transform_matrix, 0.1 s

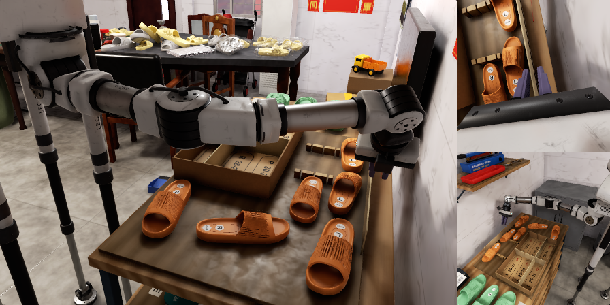R 896 282 112, -8 53 -84, 99 16 0, 16. Base. Camera 960 -475 513, -46 76 -46, 86 51 0
matrix: -0.136 0.987 -0.081 0.896 0.834 0.158 0.529 0.282 0.535 0.004 -0.845 0.112; gripper: 0.016
base: 0.000 0.000 0.000

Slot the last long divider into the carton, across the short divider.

matrix: -0.137 0.988 -0.078 0.896 0.832 0.157 0.532 0.286 0.538 0.008 -0.843 0.112
